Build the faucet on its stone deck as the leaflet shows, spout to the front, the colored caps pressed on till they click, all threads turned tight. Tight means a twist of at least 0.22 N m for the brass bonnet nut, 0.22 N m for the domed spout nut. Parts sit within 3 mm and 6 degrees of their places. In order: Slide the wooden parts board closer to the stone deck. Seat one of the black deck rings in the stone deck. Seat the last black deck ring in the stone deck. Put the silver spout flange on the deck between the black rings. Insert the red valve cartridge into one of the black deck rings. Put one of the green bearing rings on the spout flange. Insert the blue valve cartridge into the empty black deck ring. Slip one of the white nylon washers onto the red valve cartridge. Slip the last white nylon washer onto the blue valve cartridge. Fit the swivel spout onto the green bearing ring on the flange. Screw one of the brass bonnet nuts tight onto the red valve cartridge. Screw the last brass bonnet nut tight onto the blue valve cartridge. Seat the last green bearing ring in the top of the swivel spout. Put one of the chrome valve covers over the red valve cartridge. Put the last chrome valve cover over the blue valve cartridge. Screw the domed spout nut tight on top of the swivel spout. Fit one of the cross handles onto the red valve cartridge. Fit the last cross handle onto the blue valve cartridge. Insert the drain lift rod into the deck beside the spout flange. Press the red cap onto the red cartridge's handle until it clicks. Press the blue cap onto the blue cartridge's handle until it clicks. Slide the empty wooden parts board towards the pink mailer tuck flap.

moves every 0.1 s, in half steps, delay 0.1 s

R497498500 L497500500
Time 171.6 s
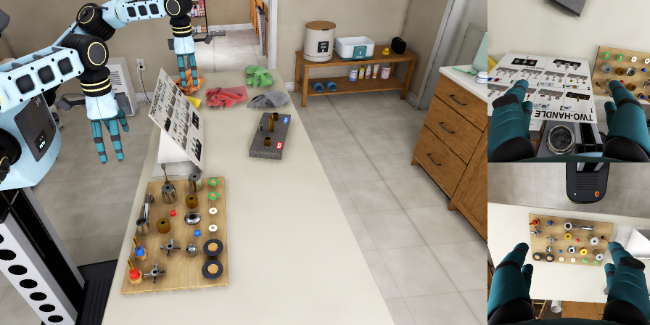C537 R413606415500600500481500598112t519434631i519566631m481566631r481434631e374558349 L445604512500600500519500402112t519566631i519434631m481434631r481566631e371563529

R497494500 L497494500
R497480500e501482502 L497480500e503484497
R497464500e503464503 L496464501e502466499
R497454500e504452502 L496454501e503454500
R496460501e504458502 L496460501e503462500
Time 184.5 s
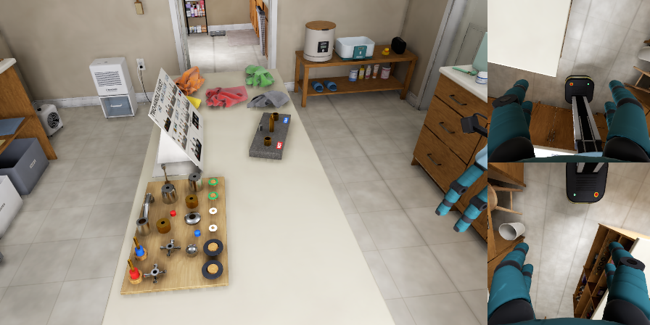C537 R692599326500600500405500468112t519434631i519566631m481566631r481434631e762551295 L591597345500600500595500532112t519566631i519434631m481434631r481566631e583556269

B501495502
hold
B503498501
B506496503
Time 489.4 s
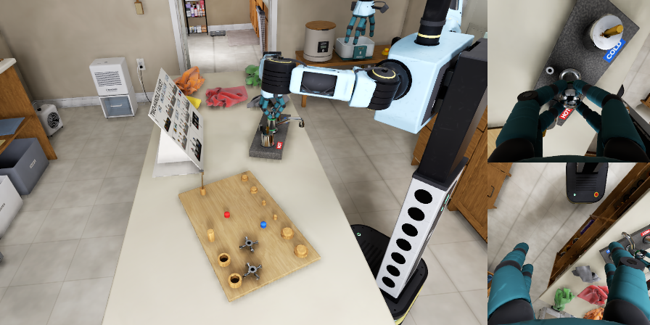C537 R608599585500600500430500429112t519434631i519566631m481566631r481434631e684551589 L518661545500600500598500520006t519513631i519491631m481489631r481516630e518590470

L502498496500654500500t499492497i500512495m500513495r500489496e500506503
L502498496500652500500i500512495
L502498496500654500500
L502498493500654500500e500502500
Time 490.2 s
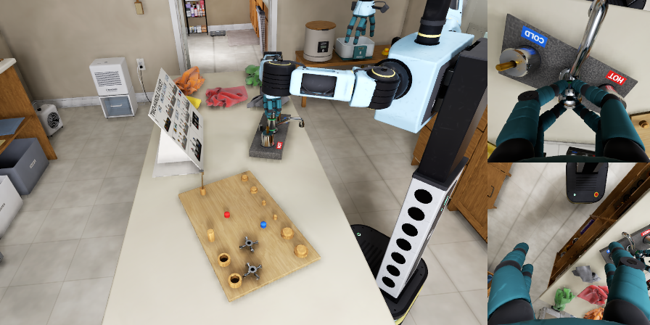C537 R608599585500600500430500429112t519434631i519566631m481566631r481434631e684551589 L518661546500600500511500401003t520511630i519491631m481491630r481512630e517592470

L499498493498654501500
L498498494498654501500
L498498494498654501500e501500504
L498498494500652500500
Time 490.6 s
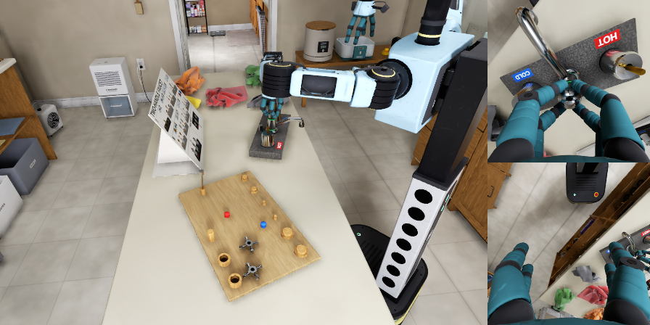C537 R608599585500600500430500429112t519434631i519566631m481566631r481434631e684551589 L519661546500600500434500425003t519510630i519491631m481491631r481512630e517593470

L496498495500652500500
L496498495500652500500
L496498495501652502500e500500500
L496498495501654502500
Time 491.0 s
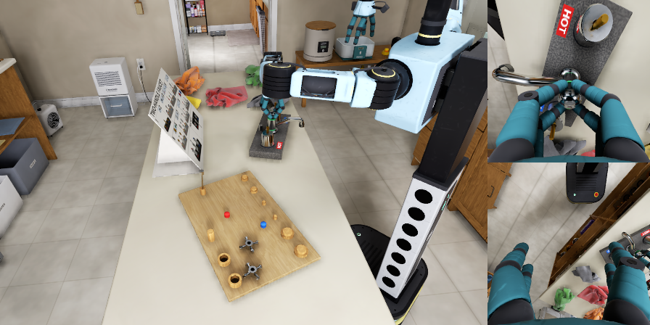C537 R608599585500600500430500429112t519434631i519566631m481566631r481434631e684551589 L519661545501600500400501498003t519510630i519491631m481491631r481512630e517593470

L496498495500654503500
L495498497500654503500
L495498497500652503500t499497498i500507496m500507496r500495498e501500504
L496498498500644500500t499505500i500496499m500496499r500503500
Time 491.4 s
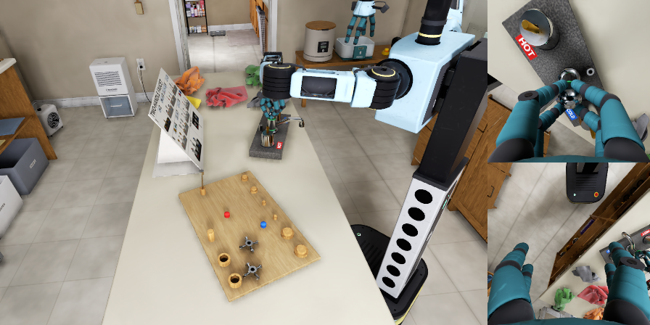C537 R608599585500600500430500429112t519434631i519566631m481566631r481434631e684550589 L519661545500600500424500566003t519511630i519491631m481491631r481512630e517594469

L496498498500606500500t499510501i500489500m500489500r500508501
L496498498500562500500t499510501i500488500m500488501r500509501
Lt499509501i500488501m500489501r500509501
L500498497t500503501i500494501r500505501
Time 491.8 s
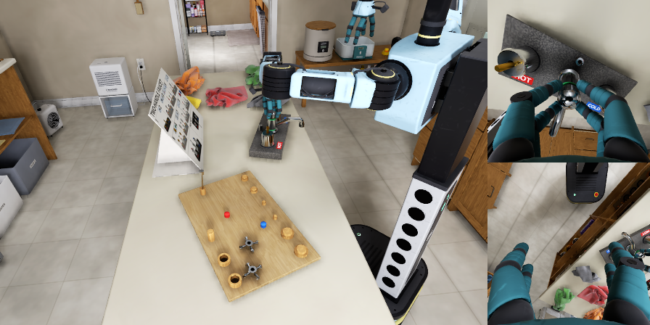C537 R608599585500600500430500429112t519434631i519566631m481566631r481434631e684551589 L518661545500600499481501598022t518520631i519482631m481481631r481519630e517594470

Li500498500m500498500r500502500
Lt500499500i500501500m500501500r500499500
L502498499501476502500r500499500
L502498499501432502500
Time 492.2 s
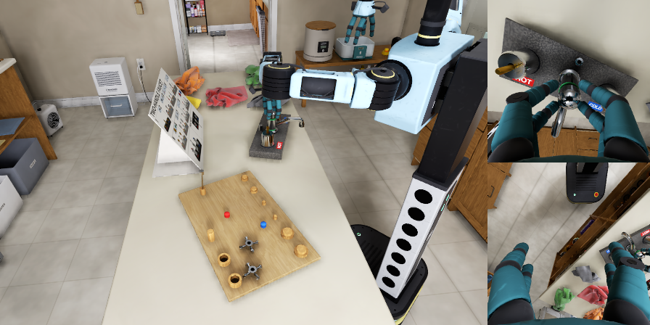C537 R608599584500600500430500429112t519434631i519566631m481566631r481434631e684551589 L518661545500600499482501598027t518522632i519478631m481478631r481522631e517594470

L502500499500390500500e501496504
L502500499500364500500
L502498499500354500500
L500498497500350500500e500498500
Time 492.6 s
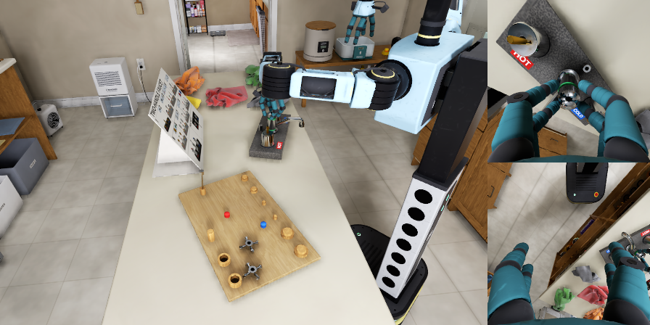C537 R608599584500600500430500429112t519434631i519566631m481566631r481434631e684551589 L518661545500600500440500580026t518521631i519479631m481479631r481521631e517594470

L500498497500350500500
L500500497500350500500e501494504
L502500499500350500500
L502500499500348500500
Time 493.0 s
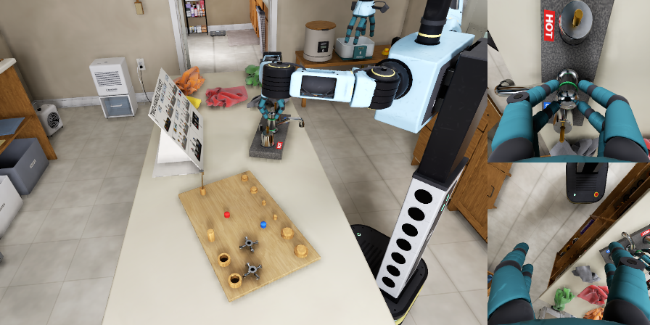C537 R608599584500600500430500429112t519434631i519566631m481566631r481434631e684550589 L518661545500600500400500501026t518521631i519479631m481479631r481521631e517593469

L502498499500348500500e501496504
L502498499500348500500
L502498499500350500500
L502498499500350500500e501496504
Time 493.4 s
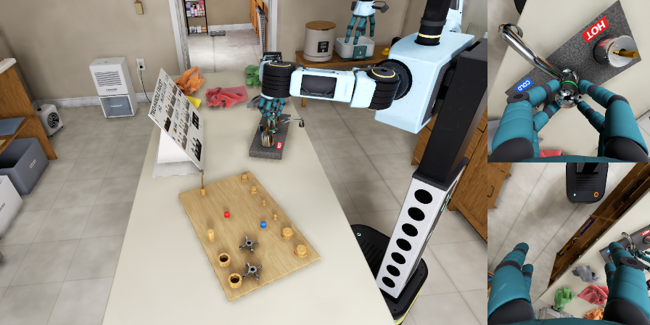C537 R608599584500600500430500429112t519434631i519566631m481566631r481434631e684551589 L518661545500600500424500435026t518521631i519479631m481479631r481521631e517593470

L502498499500350500500
L502498499501348502500
L502500496501348502500e500498500
L502500496501348502500
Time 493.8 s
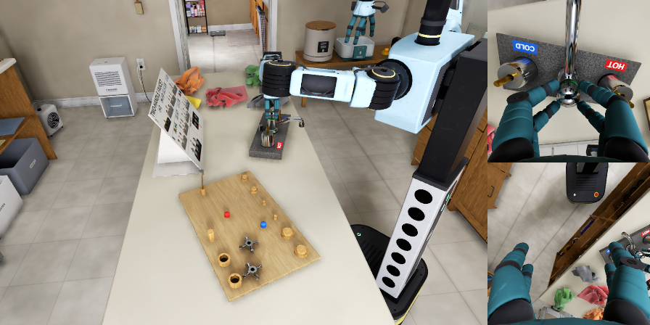C537 R608599584500600500430500429112t519434631i519566631m481566631r481434631e684551589 L518661545500600500496500400026t518521631i519479631m481479631r481521631e517592470

L500500497500350500500e501492502
L502498499502350499500
L502498499502350499500
L502498499500348500500e501498504
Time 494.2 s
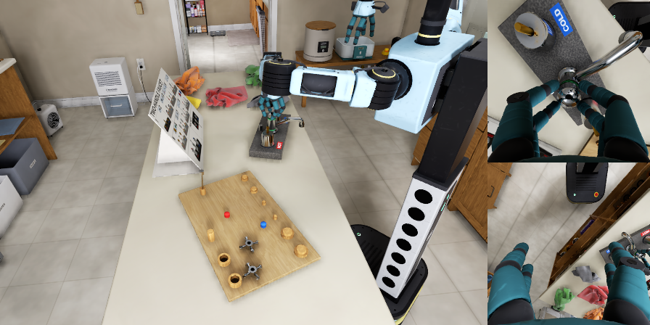C537 R608599584500600500430500429112t519434631i519566631m481566631r481434631e684551589 L518661545500600500570500429026t518521631i519479631m481479631r481521631e517591470

L502498499500348500500
L502498499500350500500e501492502
L502498499500350500500
L500500497500350500500
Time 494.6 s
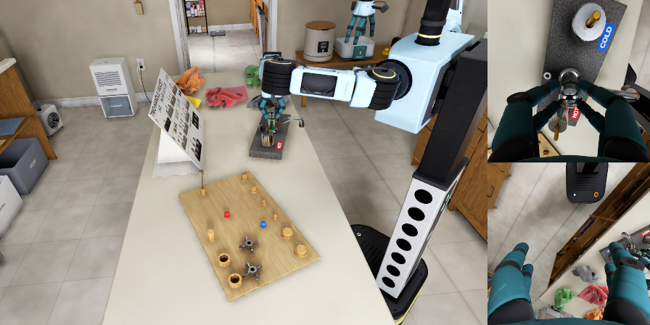C537 R608599584500600500430500429112t519434631i519566631m481566631r481434631e684551589 L518661545500600500599500513026t518521631i519479631m481479631r481521631e517591470

L502500499500348500500t500495500i500505500m500504500r500496500e501494502
L502500499500348500500
L502498499500374500500t500495500i500505500m500504500r500496500
Lt500495500i500505500m500504500r500496500
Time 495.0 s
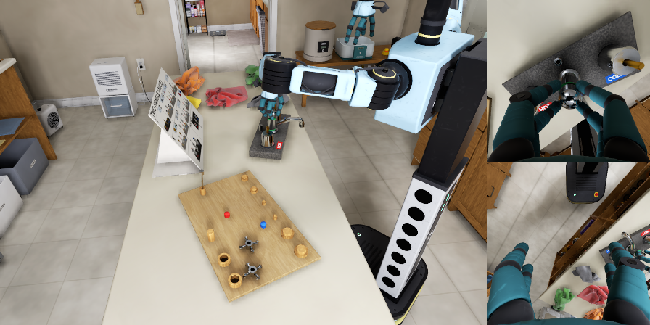C537 R608599584500600500430500429112t519434631i519566631m481566631r481434631e684551589 L518661545501600500566500575020t518518631i519482631m481481631r481519631e518590470

L500498497498468501500t500494500i500505500m500504500r500496500
L500498497498502501500t500494500i500505500m500504500r500501500
L500500497500540500500t500494500i500505500m500505500
L500500497500582500500t500493499i500505500m500505500e500502500
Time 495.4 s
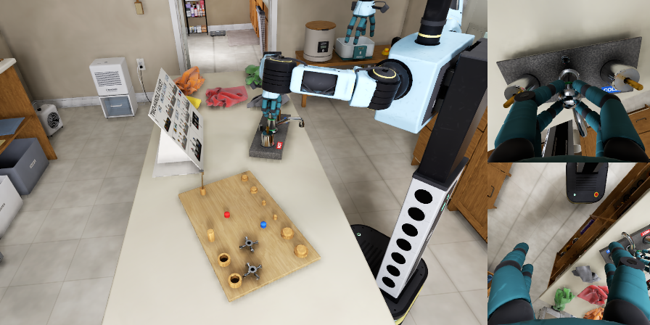C537 R608599584500600500430500429112t519434631i519566631m481566631r481434631e684551589 L518661545500600500538500592010t518513632i519487631m481485631r481517631e518590470

L500500497500616500500t500493499i500505500m500505500
L500500497500636500500t500498499i500506500m500499500
L502500499500644500500t499497499i500504500m500502500r500499500e500502497
L505500496500648500500t499495498i500505497m500507497r500494498
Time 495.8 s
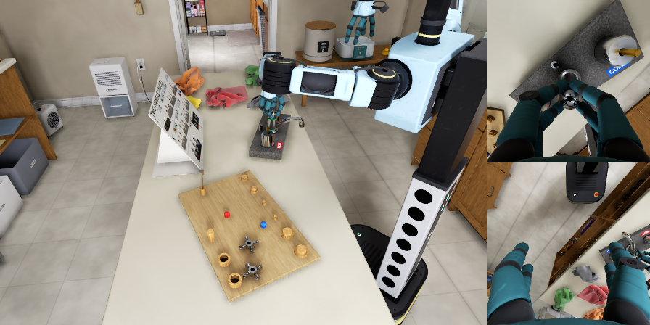C537 R608599585500600500430500429112t519434631i519566631m481566631r481434631e684550589 L518661546500600500585500553001t519509632i519492632m481487632r481519631e518590470

L503500495500648500500t499492496i500509494m500512495r500489496
L503500495500648500500t499491496i500512493m500515494r500486495e500502500
L502498493500648500500m500514494
L502498493500648500500
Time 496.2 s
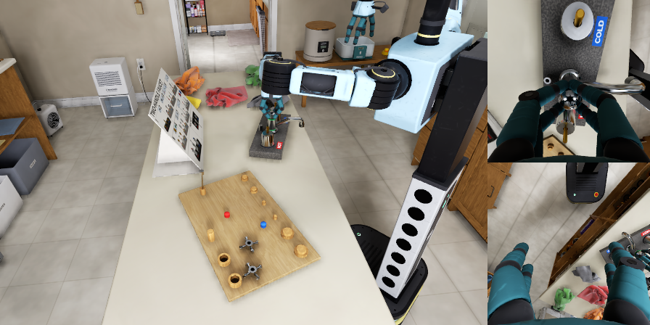C537 R608599585500600500430500429112t519434631i519566631m481566631r481434631e684551589 L518662546500600500597500476000t520506630i519492631m481489631r481516630e517591470

L501498492500648500500
L501498492499648498500e500504500
L498498491499650498500
L498498491499650498500
